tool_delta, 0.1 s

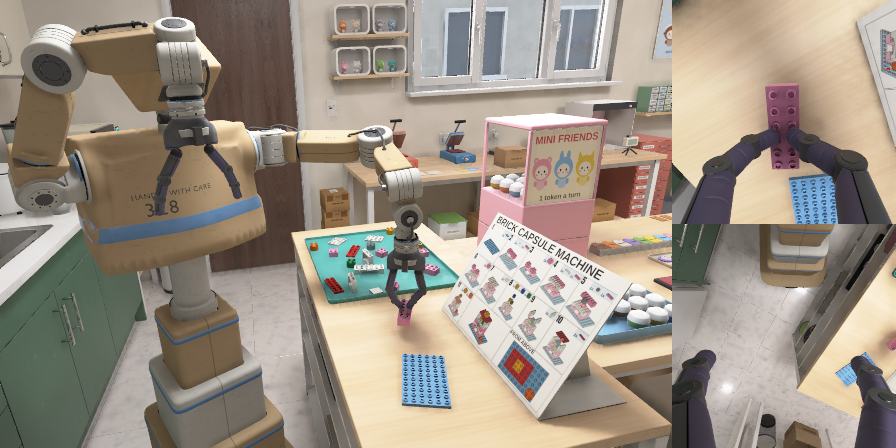R -260 210 777, 0 100 0, 79 0 61, 126, tips 0 -74 146, 0 74 147. L 150 554 972, 0 100 0, 97 0 -24, 6, tips 0 10 146, 0 -13 147. Base. Camera 629, -1 33 94, 100 4 0

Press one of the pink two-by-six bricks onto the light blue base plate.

R500500500500500500500 L455507501499499493494t500491497i500514495 B500500500
